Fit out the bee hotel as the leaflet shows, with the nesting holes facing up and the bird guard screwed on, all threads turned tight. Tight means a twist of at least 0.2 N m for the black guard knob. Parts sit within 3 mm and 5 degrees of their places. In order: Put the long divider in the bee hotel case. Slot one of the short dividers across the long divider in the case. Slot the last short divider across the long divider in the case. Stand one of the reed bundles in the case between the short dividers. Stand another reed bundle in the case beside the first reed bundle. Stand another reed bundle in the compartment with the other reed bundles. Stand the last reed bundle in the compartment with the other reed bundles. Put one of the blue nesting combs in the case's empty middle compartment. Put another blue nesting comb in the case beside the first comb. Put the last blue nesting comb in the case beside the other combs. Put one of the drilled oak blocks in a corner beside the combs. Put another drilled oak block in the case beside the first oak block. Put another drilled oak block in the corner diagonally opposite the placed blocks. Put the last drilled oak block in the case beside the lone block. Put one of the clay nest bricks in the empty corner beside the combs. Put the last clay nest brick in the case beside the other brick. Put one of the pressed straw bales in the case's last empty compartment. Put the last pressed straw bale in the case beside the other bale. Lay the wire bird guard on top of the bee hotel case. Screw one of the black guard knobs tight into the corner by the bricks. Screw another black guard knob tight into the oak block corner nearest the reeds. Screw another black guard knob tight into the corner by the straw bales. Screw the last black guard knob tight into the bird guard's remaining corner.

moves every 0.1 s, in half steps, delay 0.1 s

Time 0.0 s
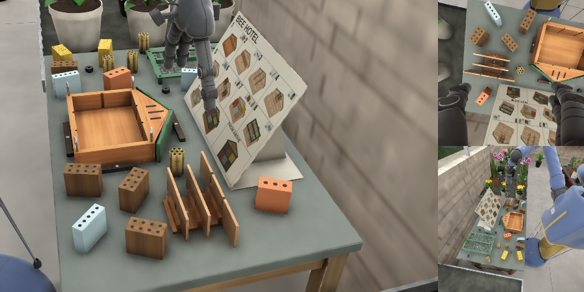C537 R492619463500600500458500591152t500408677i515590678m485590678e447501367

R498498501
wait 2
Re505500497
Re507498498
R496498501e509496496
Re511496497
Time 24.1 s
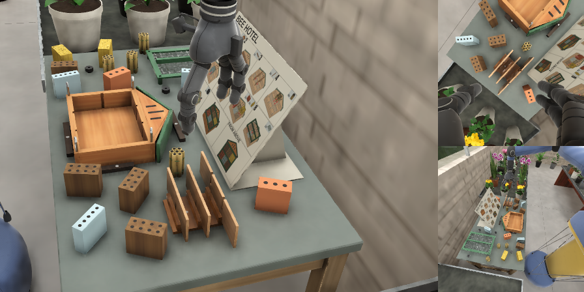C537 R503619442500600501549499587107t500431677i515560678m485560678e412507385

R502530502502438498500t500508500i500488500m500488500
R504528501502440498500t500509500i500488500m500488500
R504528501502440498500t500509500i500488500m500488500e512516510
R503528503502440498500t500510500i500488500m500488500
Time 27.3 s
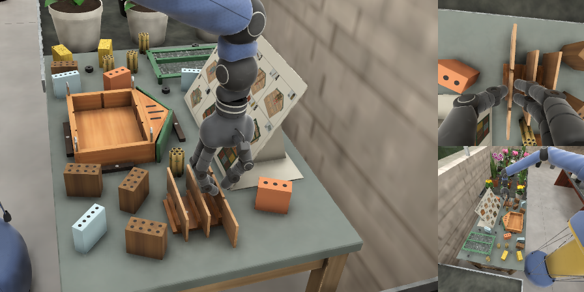C537 R510669445495600497405494469009t500483676i515514678m485514678e430525403

Rt500504500i500495500m500495500
Rt500499500i500495500m500495500
Rt500504498i500496498m500496498
Rt500514493i500490495m500490495
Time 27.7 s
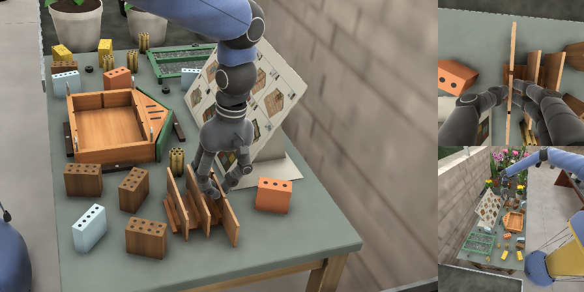C537 R510670445495600497405494469004t500484677i515510679m485510679e430526403

Rt500524488i500485492m500484492
Rt500525487i500483491m500483491
R497492503
R497476503m500482491
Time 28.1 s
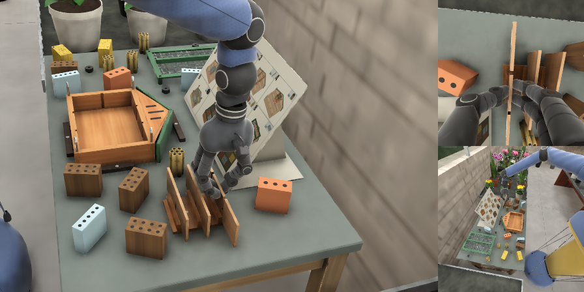C537 R510670445495600497405494469000t500487675i515509677m485509677e430526403

R495454503t500523488i500482492
R491428506e491476488
R481414514e487472486
R464414532e484474483
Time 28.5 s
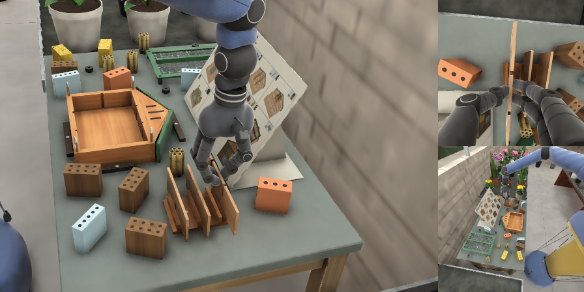C537 R509659446496600497405495469000t500487675i515510677m485509677e428522400

R447430548e487482486
R433448561e490488490
R426464567
R419482571498500502500
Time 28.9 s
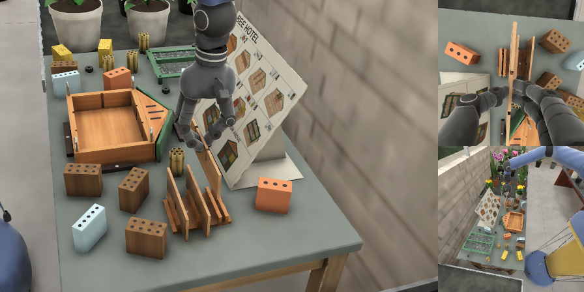C537 R498646456496600496405496469000t500487675i515509677m485509677e423517395

R420490573
R420494573
R420496573498500502500e514496515
R420498573
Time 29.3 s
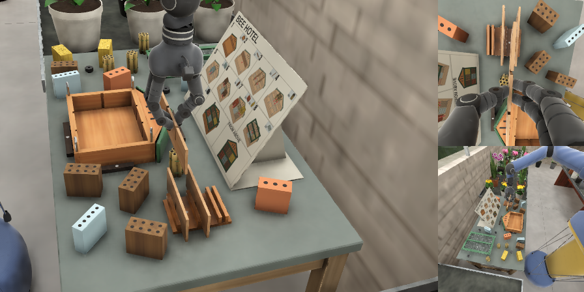C537 R481644470496600495405495469000t500487675i515509677m485509677e422518394

R420498575
R417498571
R421498568498502502500e522500526
R421498570e528494533
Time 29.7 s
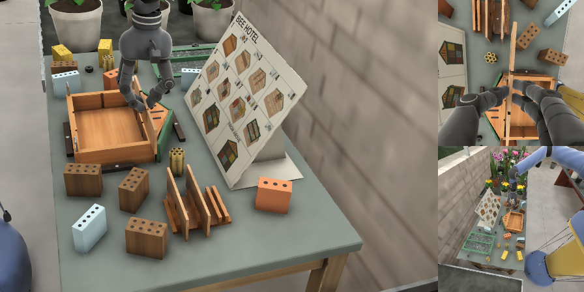C537 R464644486496600495405495469000t500487675i515509677m485509677e426517398

R421500572
R423506570
R424516566
R438522554e528512545
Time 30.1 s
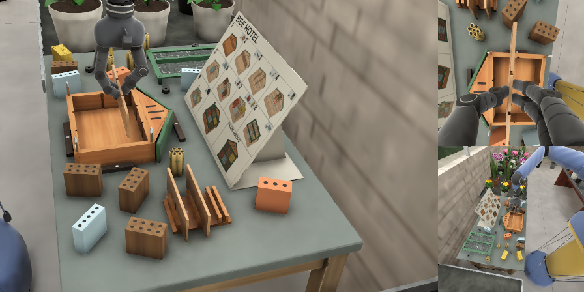C537 R447646501496600494405494470000t500487675i515509677m485509677e433517407

R454530541
R474530524500500500500
R488526509
R494516501
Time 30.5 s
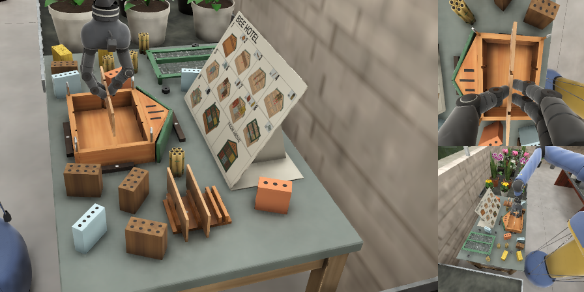C537 R439653508496600494405494470000t500487675i515510677m485509677e439519415

hold
hold
hold
hold
R498498502
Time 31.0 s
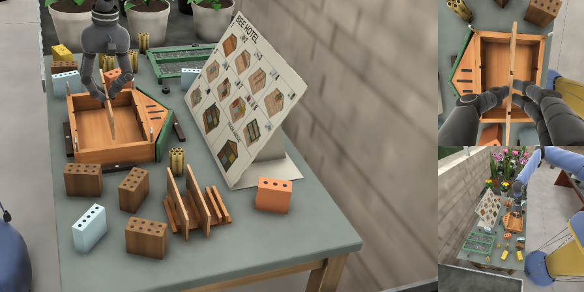C537 R439654508496600494405494470000t500487675i515510677m485509677e439521416

R497500503498498500500
R496500501498498498500
R496500501498498498500
R496502501
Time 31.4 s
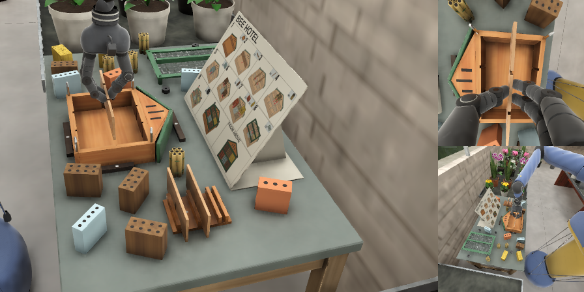C537 R439655508496600493405494469000t500487675i515510677m485509677e440521417

R496506501
R496508501
R498508500
R497504503
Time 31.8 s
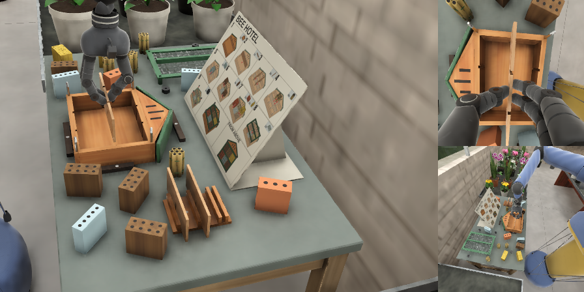C537 R439657508496600492405494469000t500487675i515510677m485509677e440522418

R495502505
R497502503
R498506500
R498508498502500500500
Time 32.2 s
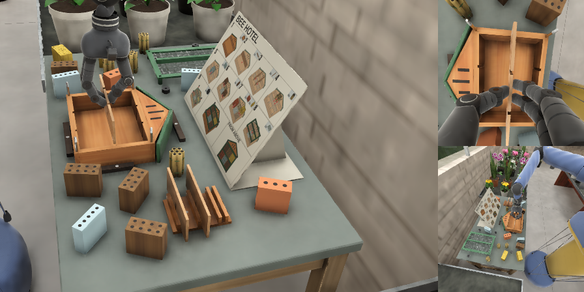C537 R439658508496600492405494469000t500487675i515510677m485509677e441523419

R498508498504500499500
R499506496504500501500
R499506496504500501500
R498508498504500501500
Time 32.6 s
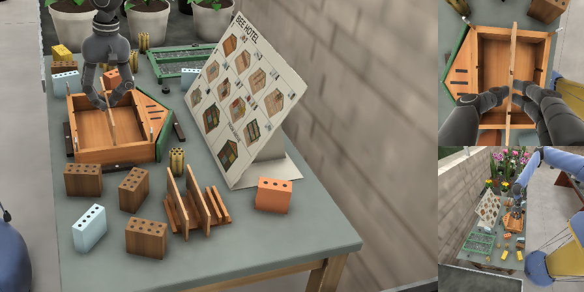C537 R439660508495600495405494469000t500487675i515510677m485509677e440524417

R498510498
R498510500
R498508500
R498508500
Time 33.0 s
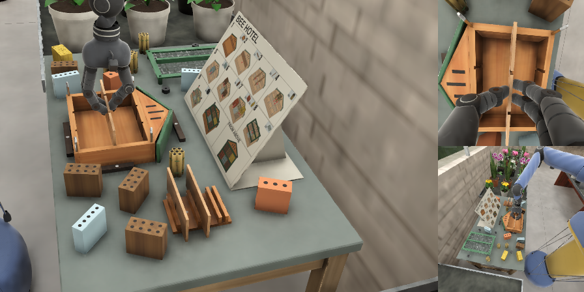C537 R439663508495600496405494468000t500487675i515510677m485509677e439525415

R498508500
R498508500
R496508499
R496510501
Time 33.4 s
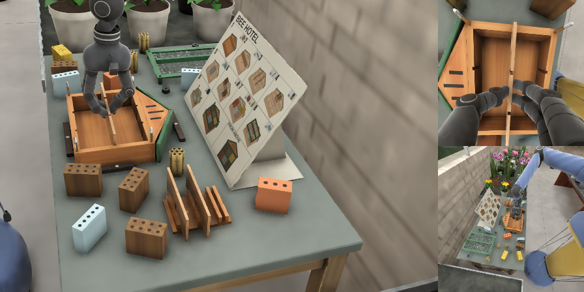C537 R439665508495600496405494468000t500487675i515510677m485510677e439527416

R498510500
R498508500
R498508500
R498508500e500502502
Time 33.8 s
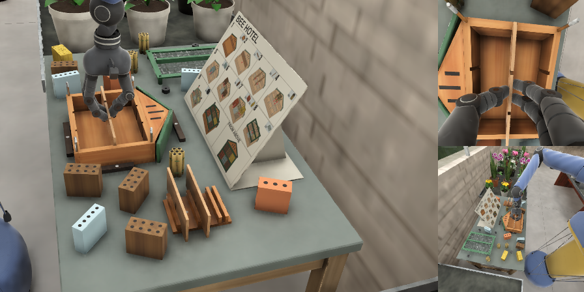C537 R439668508495600496405494468000t500487675i515510677m485509677e439528416

R498504500e501500504
hold
R498500498
hold
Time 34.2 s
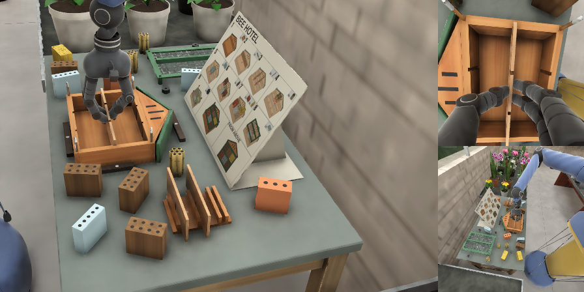C537 R439669508495600496405494468000t500487675i515510678m485510677e440528417

Rt500520490i500483492m500484493
Rt500509496i500492497m500493497
R498498500t500499500i500501500m500501500
Rt500498500i500502500m500502500
Rt500497500i500503500m500503500
Rt500497500i500503500m500503500
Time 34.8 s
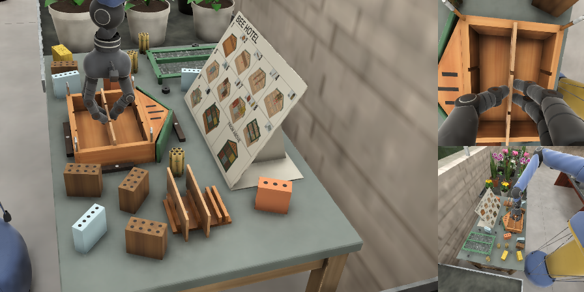C537 R439669508495600496405494468005t500485676i515512678m485512678e440528417

R498494500t500493500i500508500m500508500
R496478501t500495501
R496460501
R511444485
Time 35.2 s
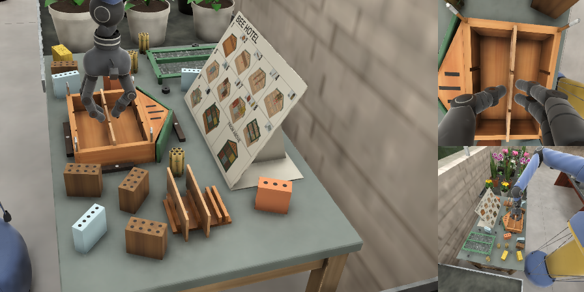C537 R439667507495600496405494468017t500479676i515519678m485519678e439527416

R529438463t500499500
R547448441
R560466426e456484438
R566482418500500500500e457488444
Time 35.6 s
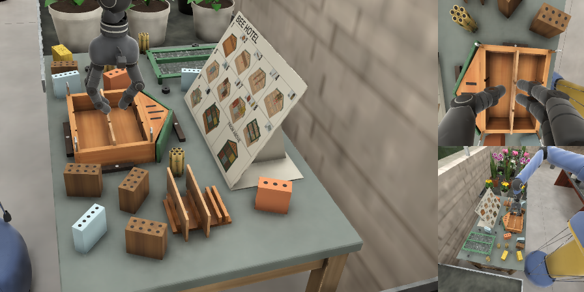C537 R447656498495600497405494468020t500478676i515520678m485520678e433523407

R567490420e460496449
R565494421500500500500e464500457
R564498419e467506462
R566498416e470506466
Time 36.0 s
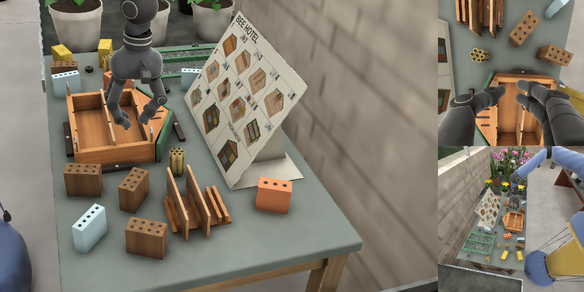C537 R462654480494600497405494468020t500478676i515520678m485520678e424521396

R564498419500500498500e476502474
R566496418e482500481
R567494420
R566496418500502498500
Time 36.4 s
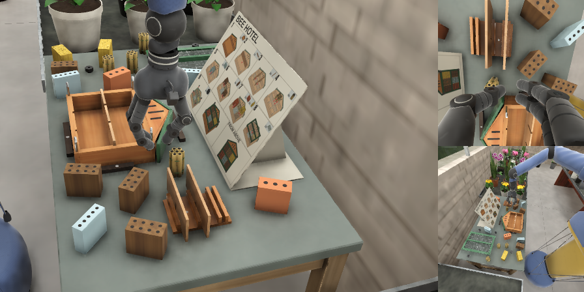C537 R477655462494600498405494468020t500478676i515520678m485520678e419521390

R566498418
R566502418500500498500
R565504421e508502510
R556510429e515500511
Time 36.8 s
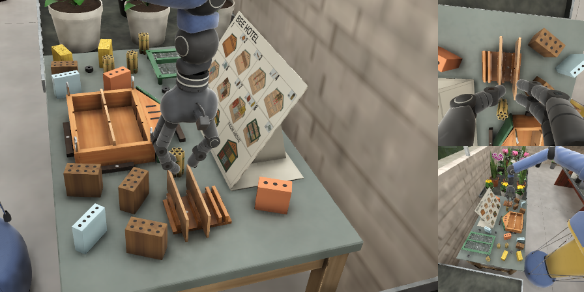C537 R493655444494600498405494469020t500478676i515520678m485520678e417523388

R547516443e518506517
R531522463e519508520
R513526483e517510515
R501518496
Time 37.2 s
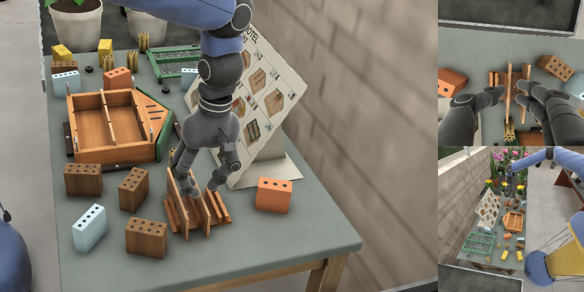C537 R502660433494600498405493469020t500478676i515520678m485520678e419523390

hold
hold
hold
R497506505498500498500t500501500i500498500m500499500
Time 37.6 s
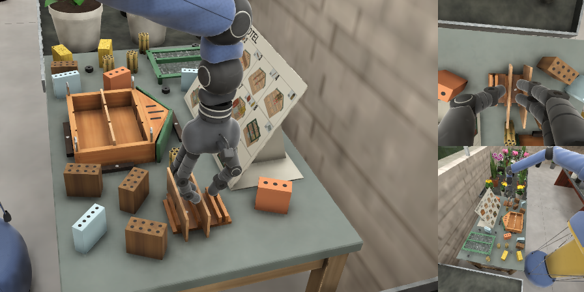C537 R502662433494600498405494469020t500478676i515520678m485520678e420523391

R497514507t500505500i500495500m500496500
R497522505498500498500
R498526500t500504500i500495500m500496500
R498522500t500504500i500495500m500496500
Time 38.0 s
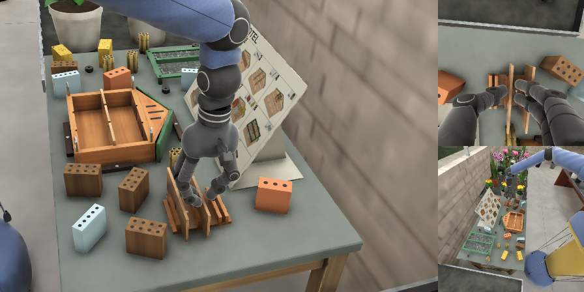C537 R502667434495600496405494469012t500482676i515516678m485517678e421525392

R496514499t500504500i500495500m500496500
Rt500504500i500495500m500496500
R496498501t500504500i500495500m500495500
Rt500499500i500500499m500495500
